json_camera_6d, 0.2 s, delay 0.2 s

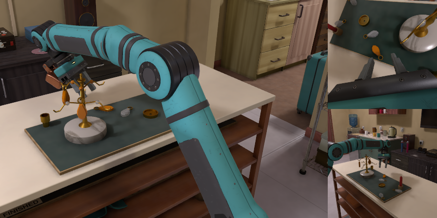R -266 -63 1224, 53 80 27, -37 50 -78, 49. Camera 615, 3 -88 -47
{"arm": {"position": [-0.266, -0.063, 1.224], "rotation": [0.763, -0.316, -0.564, -0.368, 0.504, -0.781], "gripper": 0.049}}

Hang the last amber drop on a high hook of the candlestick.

{"arm": {"position": [-0.227, -0.048, 1.258], "rotation": [0.771, -0.344, -0.536, -0.382, 0.423, -0.822], "gripper": 0.049}}
